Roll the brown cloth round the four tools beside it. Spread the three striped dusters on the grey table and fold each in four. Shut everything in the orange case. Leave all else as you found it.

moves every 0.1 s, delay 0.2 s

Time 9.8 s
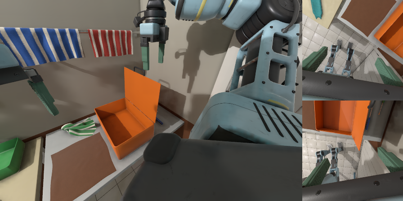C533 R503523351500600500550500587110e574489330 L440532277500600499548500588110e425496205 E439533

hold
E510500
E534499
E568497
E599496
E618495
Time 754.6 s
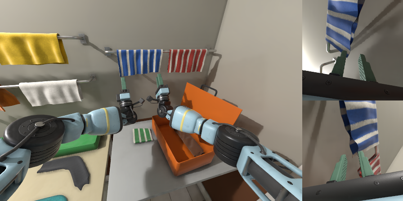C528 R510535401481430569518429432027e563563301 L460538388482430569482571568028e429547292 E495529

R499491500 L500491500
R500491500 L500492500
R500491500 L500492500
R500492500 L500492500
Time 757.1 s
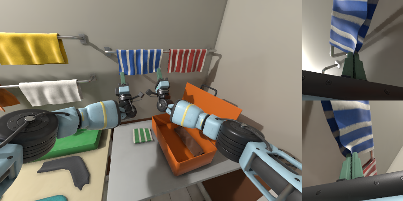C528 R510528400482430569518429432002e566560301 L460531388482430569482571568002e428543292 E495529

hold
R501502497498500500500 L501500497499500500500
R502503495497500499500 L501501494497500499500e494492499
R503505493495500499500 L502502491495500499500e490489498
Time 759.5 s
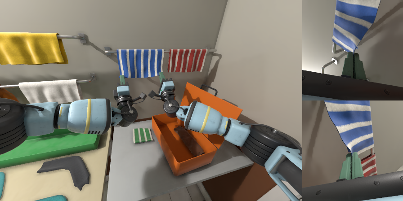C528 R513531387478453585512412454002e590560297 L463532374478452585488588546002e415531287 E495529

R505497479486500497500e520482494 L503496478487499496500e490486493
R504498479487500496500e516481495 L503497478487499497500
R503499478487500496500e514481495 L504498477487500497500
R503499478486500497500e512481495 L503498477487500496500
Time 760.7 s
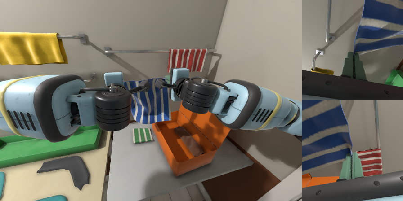C528 R518530357475512596497401511002e606536290 L467529343475512596503599488002e405517280 E495529

R499504480486500496500 L498503480486500496500
R494507487486500496500 L494508488486500496500
R489511495485500497500 L490512495486500496500e490503496
R486514500486500497500 L486515501486500496500e487505495
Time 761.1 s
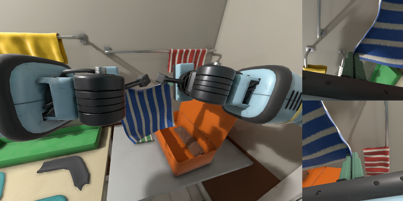C528 R518531348476532592491405531002e605531290 L467530334476532592508595469002e403516278 E495529

R485516502486500496500 L485516503486500496500e487506495
R485517502486500496500 L485517503486500496500
R485517502486500497500e480495508 L485516502486500496500
R485516502486499497500e480495507 L484516502486500496500
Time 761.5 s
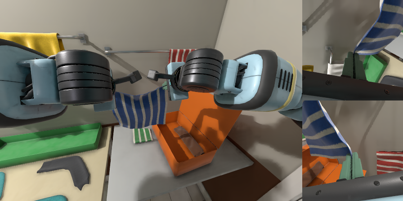C528 R513537348479552583487414550002e597529294 L461537334478552583513586450002e398519276 E495529

R485516503486500496500e479496507 L485516503486500496500
R486519505486500496500 L486518505487500497500
R488520508487500497500 L487518508488500497500
R491521512489500498500 L489520512489500497500
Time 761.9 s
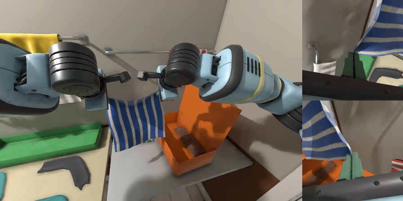C528 R506545349482569570482427566002e587528297 L455545336481569570518572433002e393523275 E495529

R492522515490500498500 L491521515490500497500
R492522516490500497500 L492522517490500498500
R492522516490500497500 L492522517490500498500
R492523516490500498500 L492522517491500497500
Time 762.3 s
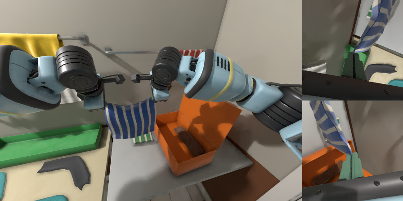C528 R502554355485580558480440578002e579531300 L450554341485580558521560422002e392528276 E495529

R493522516491500498500 L492522517491500497500
R493521516491500498500 L492521516491500498500
R493519515492500498500 L493520515492500498500
R495515511494499498500 L495514511494500498500
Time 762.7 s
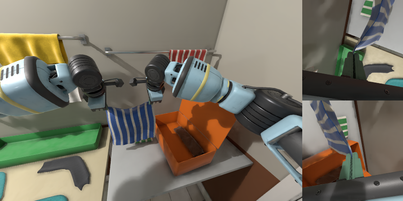C528 R499563362488588546478453585002e569535302 L446563348488588545523547415002e394533279 E495529

R497510506496500499500 L497509507496500499500
R499504502 L499503503
R500501500
L500500500500500500500
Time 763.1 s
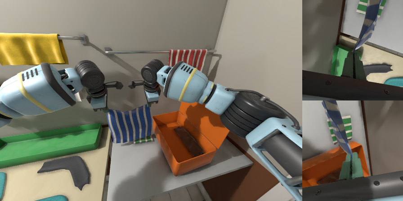C528 R497569367490592538477461589002e563536302 L444569353490592538523539411002e396535280 E495529

hold
hold
hold
E502504
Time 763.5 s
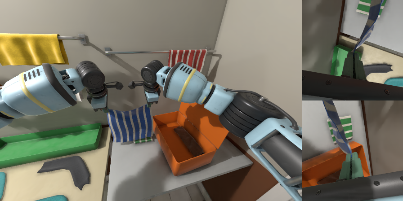C528 R497569367490592538477460589002e563536302 L444569353490592538523539411002e396535280 E495529

E512524
E526555
E540584
E546597
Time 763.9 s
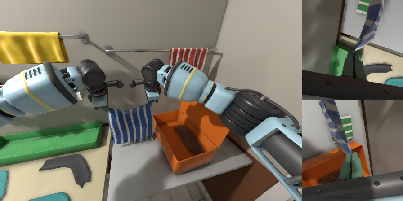C531 R500568367491592539479460589002e565535301 L447568355490592538521539411002e398534283 E497532

E542587
E529559
hold
hold
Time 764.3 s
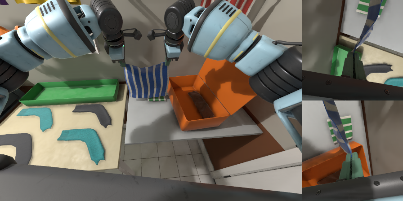C553 R526560370498592540496460592002e577527293 L471560367497592539505539408002e410526306 E507553

hold
hold
hold
hold
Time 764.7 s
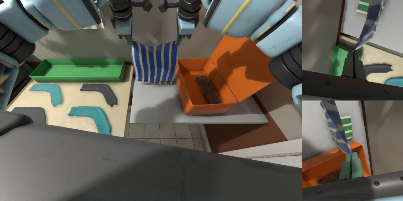C557 R531559371499592540499460592002e579526292 L476559370499592539502539408002e412525311 E509557

hold
hold
hold
hold
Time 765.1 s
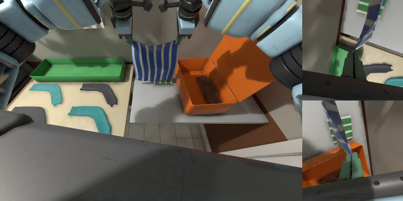C557 R531559371499592540499460592002e579526292 L476559370499592539502539408002e412525311 E509557

hold
hold
hold
hold
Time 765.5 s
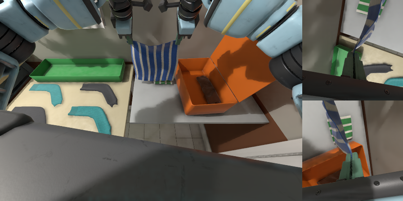C557 R531559371499592540499460592002e579526292 L476559370499592539502539408002e412525311 E509557

R500503500499499500500 L500503499
R500507499 L499507499
R500513498 L499513498499500499500
R501517498 L499518497
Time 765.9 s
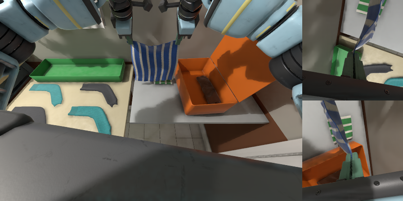C557 R531560371499592539498461592002e579526292 L476559369499592539501539408002e412526311 E509557

R501519497 L500520497
R501519496e507506500 L500519497
R501519495499500499500 L500519495e495504499
R500518493 L500518492e495505499
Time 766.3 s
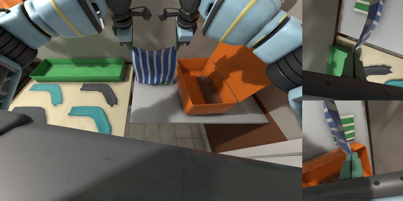C557 R531566369499592539498461592002e582530292 L476567368500592539502539408002e410530311 E509557

R500516489 L500516488500500500500e494505498
R501521484 L500522484
R501519482 L501520482499500500500
R501521479499500500500 L501521479498500500500
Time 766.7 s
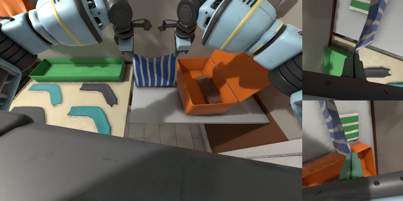C557 R531574365500593538498462592002e586533291 L476574364499592539502539408002e407532310 E509557

R501520478498500500500 L500519478498500500500
R501520478 L500520477498500500500
R500520479 L500521478
R500520479499500500500 L500521479498500500500
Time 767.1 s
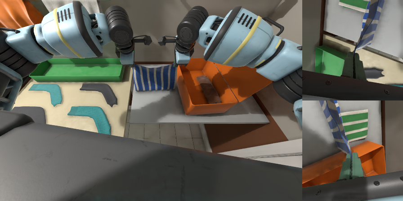C557 R531583356500593537498463593002e592538288 L476583355500593537502537407002e404537309 E509557

R501520478498500500500 L501521478
R501520478 L501520478
R501520479 L501520478499500500500
R500519479499500500500 L500520478
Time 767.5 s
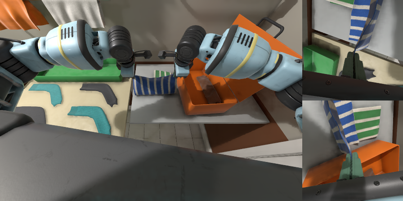C557 R531592346499594535498465594002e597543286 L476592345500594535502535406002e402541308 E509557

R500519479 L500519478499500500500e497507498
R500519478 L500518478e498506499
R501518478e508507495 L500517479
R501517479 L500517479
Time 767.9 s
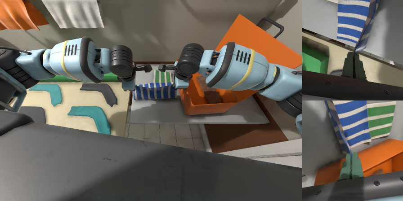C557 R532600337499594534498466594002e601548284 L477600336500594534502534406002e401545307 E509557

R500515480 L501517479
R501518478 L501518478
R501517479 L501517478
R500517479 L500517478
